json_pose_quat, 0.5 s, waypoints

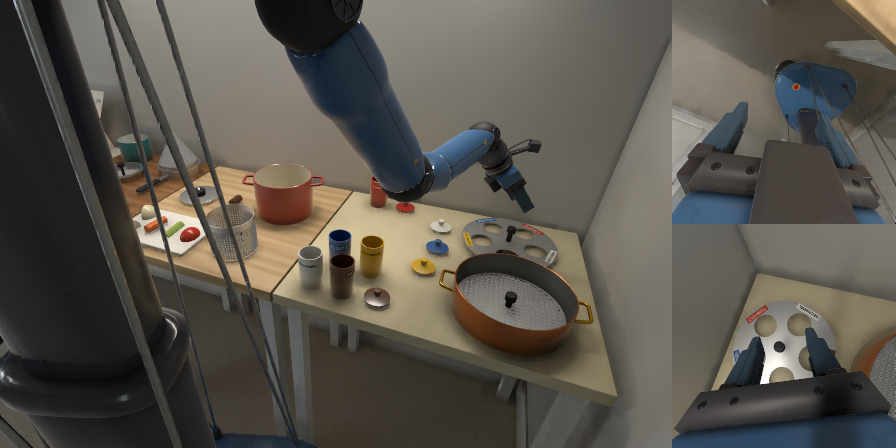R 516 -711 156, 8 -63 -77, -99 -12 0, 56. L 232 248 124, 0 0 -100, 0 -100 0, 94. Base. Camera -378 -266 627, 85 4 -53, 5 -100 1
{"right": {"position": [0.516, -0.711, 0.156], "rotation": [0.222, 0.705, -0.624, 0.253], "gripper": 0.056}, "left": {"position": [0.232, 0.248, 0.124], "rotation": [0.001, -1.000, 0.001, 0.001], "gripper": 0.094}, "base": [0.000, 0.000, 0.000]}

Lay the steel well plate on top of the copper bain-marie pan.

{"right": {"position": [0.538, -0.718, 0.158], "rotation": [0.220, 0.706, -0.622, 0.257]}, "left": {"position": [0.232, 0.247, 0.125], "rotation": [0.003, -1.000, 0.001, 0.000]}}
